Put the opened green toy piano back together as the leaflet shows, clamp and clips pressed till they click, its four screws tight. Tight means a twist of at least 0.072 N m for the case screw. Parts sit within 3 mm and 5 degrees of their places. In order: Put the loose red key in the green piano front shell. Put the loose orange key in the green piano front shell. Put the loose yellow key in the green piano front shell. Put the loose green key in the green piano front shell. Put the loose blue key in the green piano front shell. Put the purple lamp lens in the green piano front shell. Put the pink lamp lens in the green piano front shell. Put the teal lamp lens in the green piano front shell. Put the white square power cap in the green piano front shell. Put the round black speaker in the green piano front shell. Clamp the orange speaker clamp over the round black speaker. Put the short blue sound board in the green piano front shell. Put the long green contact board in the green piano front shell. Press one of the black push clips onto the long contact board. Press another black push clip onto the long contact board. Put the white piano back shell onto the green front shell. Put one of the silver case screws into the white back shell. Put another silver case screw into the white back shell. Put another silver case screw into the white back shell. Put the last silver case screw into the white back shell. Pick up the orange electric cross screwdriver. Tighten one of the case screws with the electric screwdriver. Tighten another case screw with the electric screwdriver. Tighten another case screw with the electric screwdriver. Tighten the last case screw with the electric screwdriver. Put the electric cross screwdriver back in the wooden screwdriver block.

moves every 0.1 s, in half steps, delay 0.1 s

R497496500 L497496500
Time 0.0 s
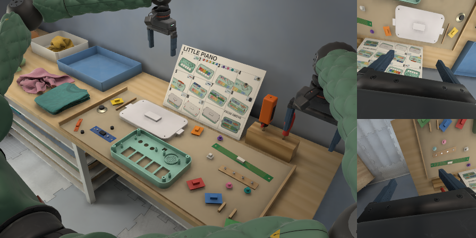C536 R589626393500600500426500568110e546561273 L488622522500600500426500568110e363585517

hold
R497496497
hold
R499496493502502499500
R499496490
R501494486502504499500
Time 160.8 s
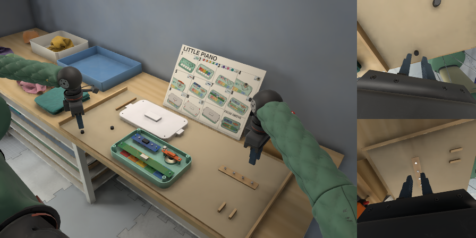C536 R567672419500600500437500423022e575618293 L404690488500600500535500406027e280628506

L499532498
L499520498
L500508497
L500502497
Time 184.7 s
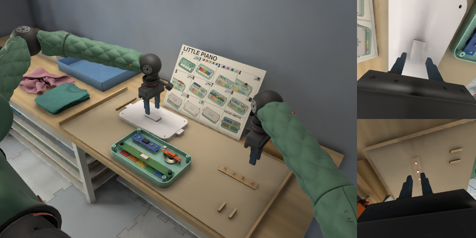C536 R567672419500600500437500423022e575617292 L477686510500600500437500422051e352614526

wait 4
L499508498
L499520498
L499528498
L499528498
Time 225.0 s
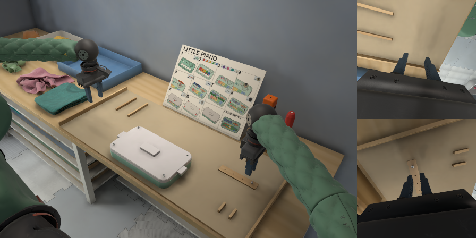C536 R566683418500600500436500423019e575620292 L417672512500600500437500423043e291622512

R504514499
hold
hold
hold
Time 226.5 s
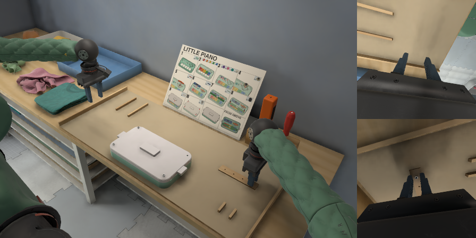C536 R568697417500600500436500423019e576625292 L417672512500600500437500423043e291622512

hold
hold
R499496498500500500497
hold
hold
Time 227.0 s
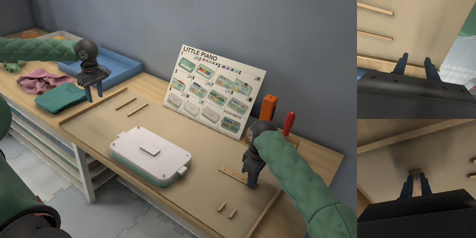C536 R568698417500600500436500423019e576626292 L417672512500600500437500423043e291622512

R502496499500500500497
hold
R499498498501500502497
hold
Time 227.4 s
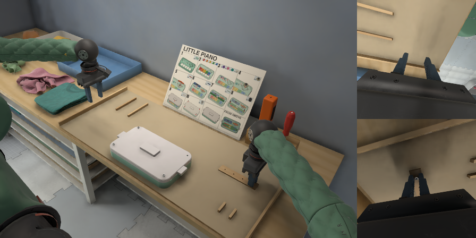C536 R569697417500600500436500423013e576626292 L417672512500600500437500423043e291622512

R499498498500500500497
hold
hold
hold
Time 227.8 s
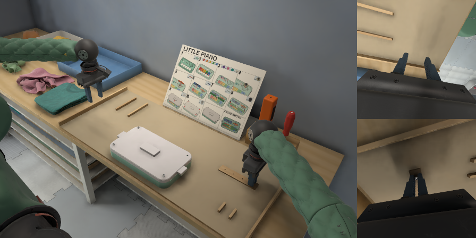C536 R568697418500600500436500423008e576626292 L417672512500600500437500423043e291622512

hold
R500480497e501492507
R500460497e500484506
R499440498e498476507
R494430500
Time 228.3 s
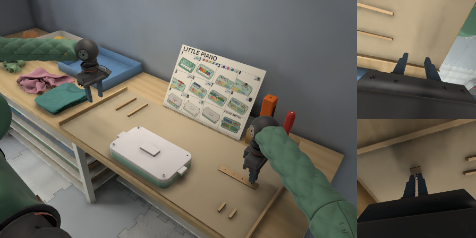C536 R568692417500600500436500423008e576624292 L417672512500600500437500423043e291621512

R480424507
R461434516
R434456528
R414480538e503478561
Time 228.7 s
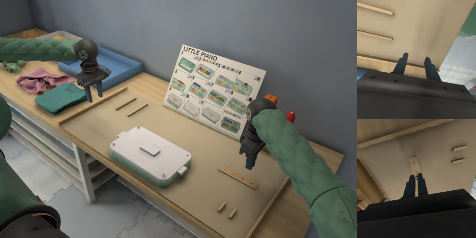C536 R563678420500600500436500423008e575618293 L417672512500600500437500423043e290622512

R400494544e503482571
R396496545e503488577
R398498544e500488582
R399498542e497486585
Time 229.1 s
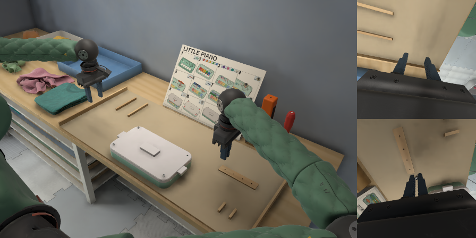C536 R541677430500600500436500423008e576614306 L417672512500600500437500423043e291622512

R399498542e493488590
R399500542e492492592
R415512536e491498582
R436524527
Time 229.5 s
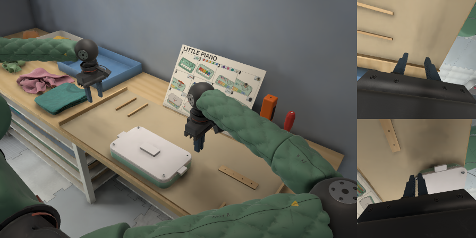C536 R520677439500600500436500423008e574611324 L417672512500600500437500423043e291622512

R464530513
R484528503
R496514498
R500502497
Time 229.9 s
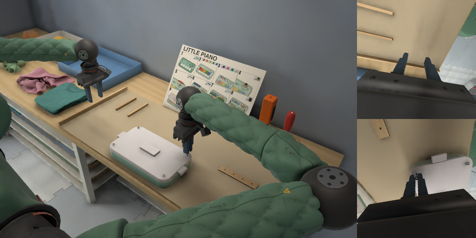C536 R513684442500600500436500423008e573613333 L417672512500600500437500423043e291622512

hold
hold
hold
hold
hold
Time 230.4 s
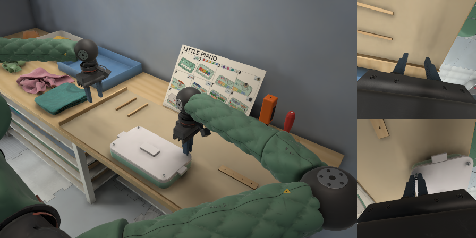C536 R513684442500600500436500423008e573613333 L417672512500600500437500423043e291622512

R500502497
R499508498
R499510498
R500510497
R500510497
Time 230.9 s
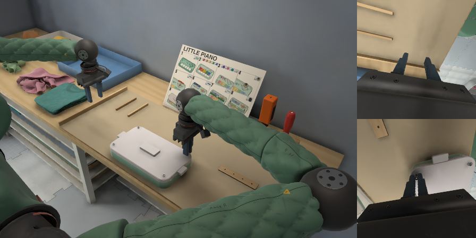C536 R513685443500600500436500423008e574614333 L417672512500600500437500423043e291622512

R500508497
hold
hold
hold
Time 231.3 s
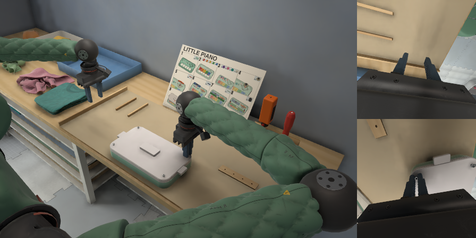C536 R513688442500600500436500423008e574615333 L417672512500600500437500423043e291622512

R500498497502500499508
hold
hold
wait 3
R502480499 L505498490496500495500
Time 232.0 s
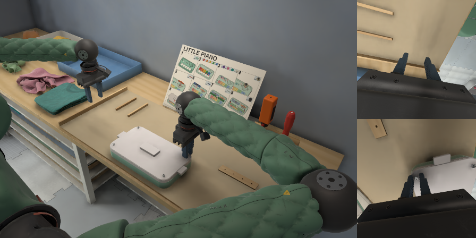C536 R513688442500600500436500423016e574615333 L417672512500600500437500423043e291622512

R506460500500500500505e497484503 L511500482492500491503
R521436506e494474500 L519504470487500482500
R539422514500500500513e495472497 L525508462482500476504
R562418523e496478495 L530510455478500471500
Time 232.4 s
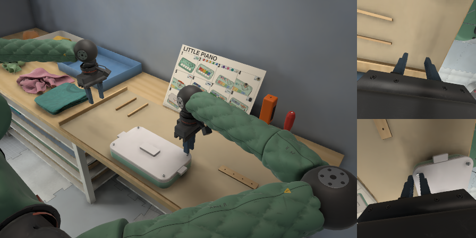C536 R515680443500600500436500423018e573611332 L419673509507600494437500423046e289623511

R579426527500500500509e496484501 L533510453475500471500
R586434532e495486507 L533510456475500471500
R587434533500502500508e495486512 L533508456477500470503
R586434532e495488515 L532508454477500470500
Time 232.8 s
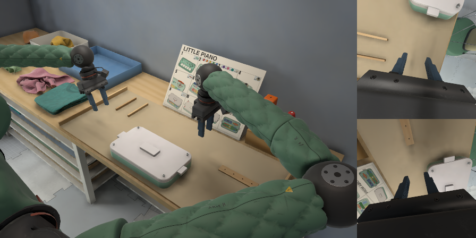C536 R531664449500600500436500423038e572606330 L426676500527594478437500423047e285627509

R584432530502502499508e493486519 L530506453477500470500
R586432532e491484526 L532506454477500470500
R586436532500500500506e491486532 L530506455477500470503
R591444535e490492540 L532508454475500471500
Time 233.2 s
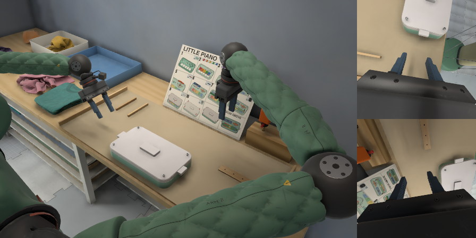C536 R549650457500600500435500424054e571602332 L433678490546580463437501423050e281632508

R595454537502502499500e490496543 L533510456476500473500
R598468540e489500552 L534518457481500474500
R601480540e487504559 L534526457486498481500
R595494540e487510564 L528526468491500489500
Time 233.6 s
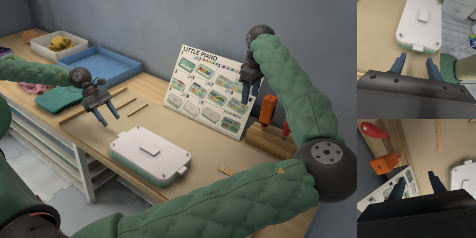C536 R570641465499600500435500424060e569600339 L440681481561562451437500423053e281635507

R584502536e487514561 L518518481
R562502526 L508508491
R536502514 L500500494
R517498504
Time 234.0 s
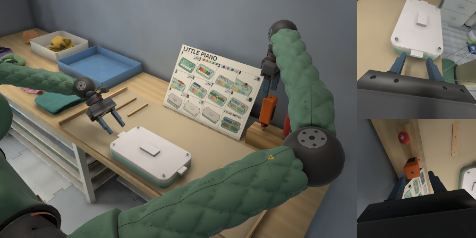C536 R587640474499600500435500424060e567601349 L445686477563557448437500423053e284637510

R504498499
R500498497
hold
hold
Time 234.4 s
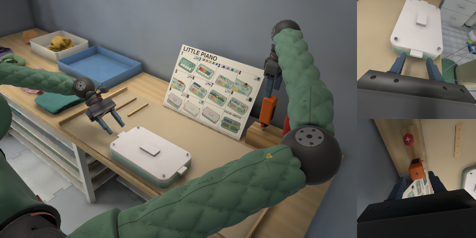C536 R590641474500600500435500424060e566601350 L444686477564557448437500423053e284637509

hold
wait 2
R499510496500498500500 L506502492
R499528496500496500500 L512508487
R500554497 L517512486
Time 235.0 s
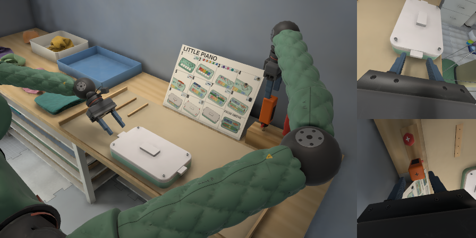C536 R589642474500600500435500424060e567602350 L445686476564557448437500423053e285637510

R500570497e506536510 L517512486
R499572496e506534510 L512510487
R499560496e505532512 L509506489
R499544496
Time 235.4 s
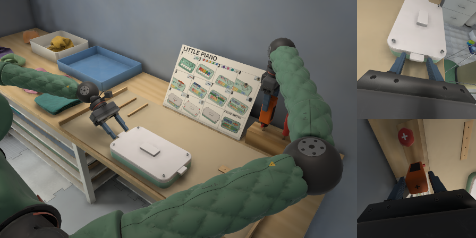C536 R589657474500600500436500423060e569607349 L448689474563557448437500423053e289637512

R500526497 L502498496
R500508497
hold
R500498497
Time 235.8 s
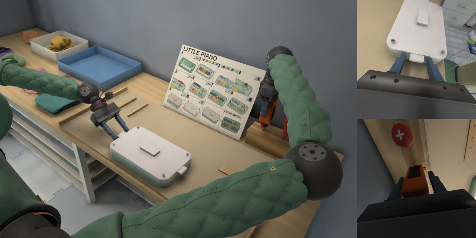C536 R589662474500600500436500423060e569611348 L449690473564557448437500423053e290637513

R500498497500500500460 L500496497500500500460
R500498497500500500460 L500496497500500500460
R500498497500500500460 L500498497500500500460
R499498496500500500460 L500498497500500500460
R499498496500500500490 L500498497500500500490
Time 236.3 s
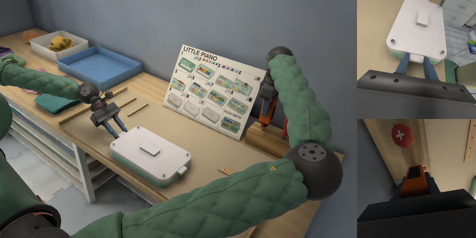C536 R589663474500600500436500423042e569611348 L449690473564557448437500423036e290637513

R500498497500500500490 L500498497500500500490
R500498497500500500490 L500498497500500500490
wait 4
R499480498
R499462498
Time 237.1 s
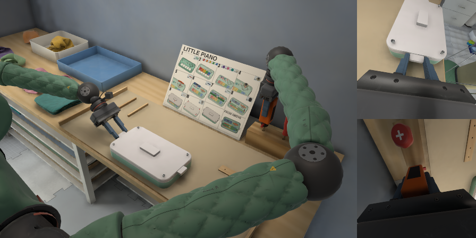C536 R589662474500600500436500423042e569611348 L449690473563557448437500423036e290637513

R500438497
R499420496e487470519
R499416496e486468523
R493422495e486472520
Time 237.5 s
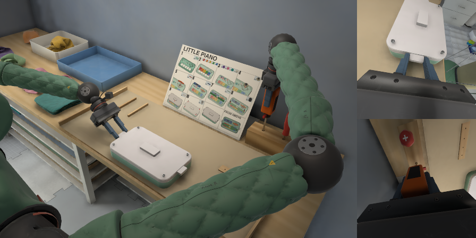C536 R589649474500600500436500423042e568606349 L449690473563557448437500423036e290637513

R478438487e491480508
R455454478e498484494
R429476466e504492478
R409490459e506496471
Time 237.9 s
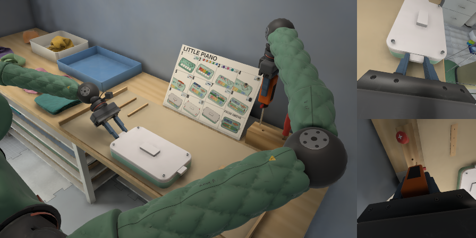C536 R582638471501600500436501423042e567600346 L449690473563557448437500423036e290637513

R400494454e506498471
R400494454e506500474
R398496456e504498480
R395498455e503496482
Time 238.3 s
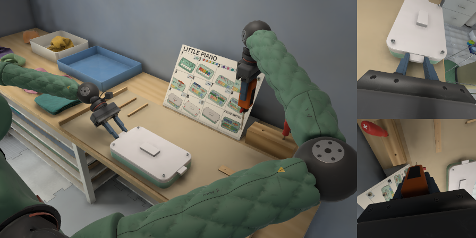C536 R561638462501600501436501423042e569598337 L449690473564557448437500423036e290638513

R398496456e501494486
R397496454e499494490
R397496454e499494493
R398496456e497492500
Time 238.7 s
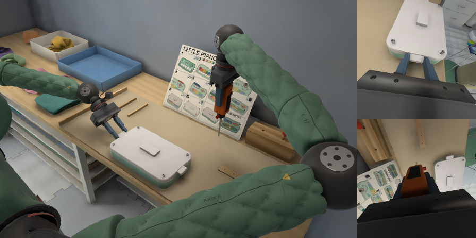C536 R539638453501600501436501423042e569595331 L449690473563557448437500423036e290637513

R400496457e497492503
R402498457e495492507
R423510466e498500510
R447524475e501506510
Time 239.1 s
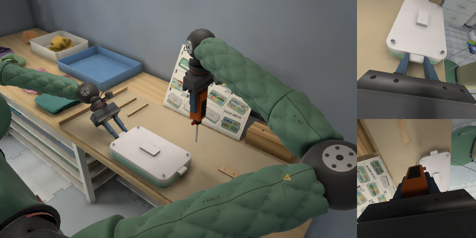C536 R518638444501600501436501423042e568593329 L449690473563557448437500423036e290637513

R473530487 L500498497
R491528492
R499516496
R500502497
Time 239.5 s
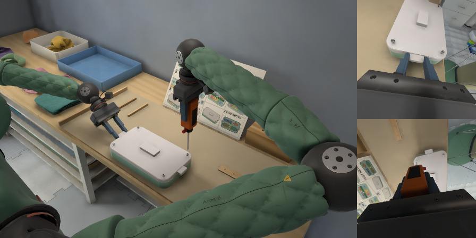C536 R513645442500600500436500423042e569594329 L449690473564557448437500423036e290637513

hold
hold
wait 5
R500504497
R500512497
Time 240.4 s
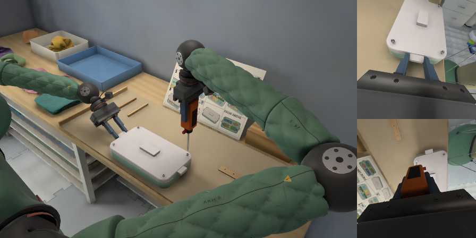C536 R513645442500600500436500423042e569595329 L449690473564557448437500423036e290637513

R499514496
R499510496
R500508497
R500508497
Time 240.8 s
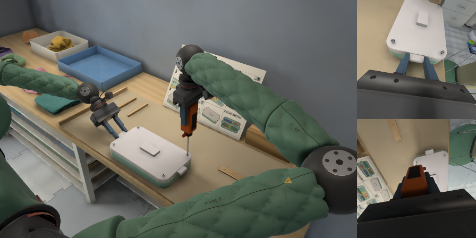C536 R513649442500600500436500423042e570596329 L449690473564557448437500423036e290637513

R500510497
R500512497
R502514499
R502514499
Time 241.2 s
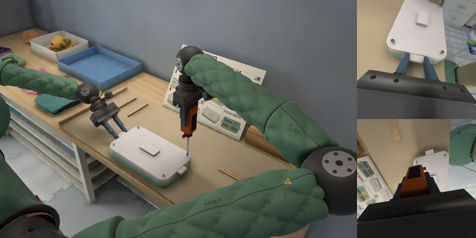C536 R513649442501600501436501423042e570597329 L449690473564557448437500422036e290637513

hold
hold
hold
R500514497
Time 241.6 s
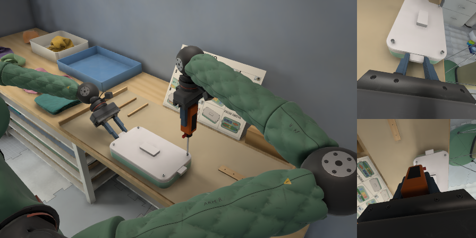C536 R513649442500600500436500423042e570597330 L449690473564557448437500422036e290637513

hold
R500514497
R500514497500500500500
hold
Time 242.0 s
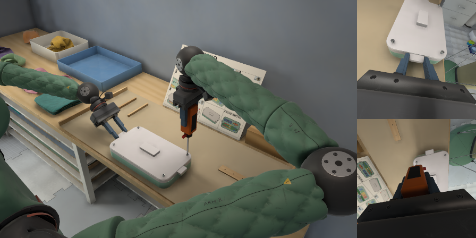C536 R513650442500600500436500423042e570597330 L449690473564557448437500423036e290637513

R500514497
hold
hold
R500514497
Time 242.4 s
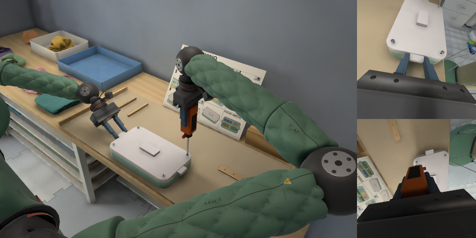C536 R513650442500600500436500423042e570597330 L449690473564557448437500423036e290637513

hold
R500514497
hold
hold
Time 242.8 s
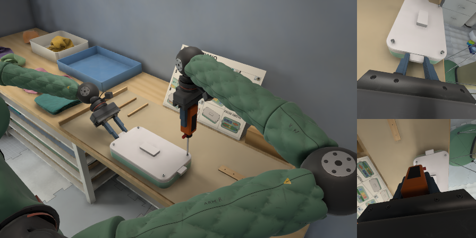C536 R513650442500600500436500423042e570597330 L449690473564557448437500423036e290637513

R500514497
R500514497
hold
hold
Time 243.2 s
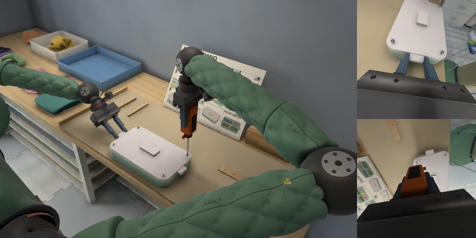C536 R513650442500600500436500423042e570597330 L449690473564557448437500423036e290637513

hold
hold
hold
hold
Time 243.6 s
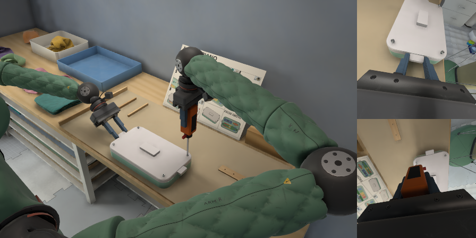C536 R513650442501600500437500422042e570598330 L449690473564557448437500423036e290637513

hold
R502504496500500500500e500502506
R502498496500498500500e498500507
R500496497500492500500e500502506
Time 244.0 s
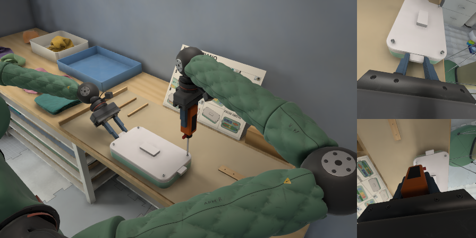C536 R513650442500600500437500422042e570597330 L449690473564557448437500423036e290637513

R500494497500488500500
R500492497500486500500
R500488497500488500500
R499478496502492499500
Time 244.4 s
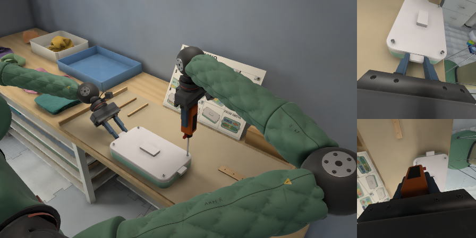C536 R513650442500600500444500417042e570597330 L449690473564557448437500423036e290638513

R494468500
R481470511500502500500
R463480527e486484551
R441488545500504500500e479480574
